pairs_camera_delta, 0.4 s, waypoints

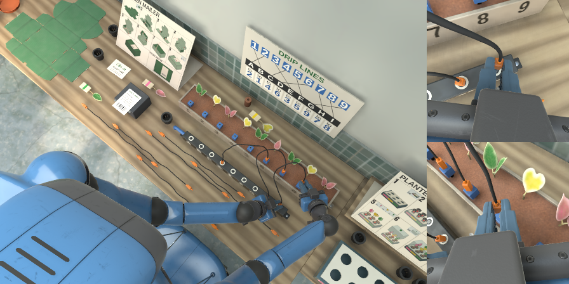R 359 169 1402, -14 -53 84, 98 -17 6, 11. L 258 255 1424, 67 2 74, 35 88 -34, 11. Base. Camera 1510, 0 -35 -94

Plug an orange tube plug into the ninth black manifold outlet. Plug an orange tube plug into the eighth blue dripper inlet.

R: position x=-2 y=+7 z=+17 rotation rx=+0.0 ry=-0.3 rz=+0.6 grip=-11 | L: position x=+0 y=+7 z=+17 grip=-11 | base forward=+0 left=+0 turn_left=+0.0
